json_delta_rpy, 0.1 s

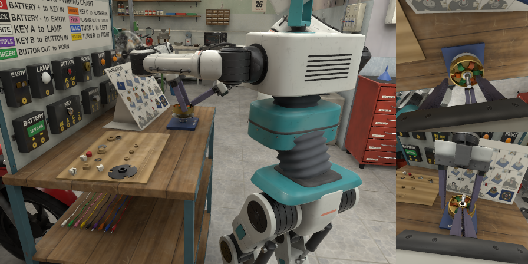R 505 154 931, 42 71 -57, 86 -51 0, 4. L 508 194 917, -18 -31 -93, 86 -50 0, 85. Base. Camera -633 664 1264, 85 -40 -36, -42 -91 1

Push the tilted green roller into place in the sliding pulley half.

{"right": {"grip": 0.00}, "left": {"position": {"x": -1.2, "y": 0.3, "z": -0.7}}}
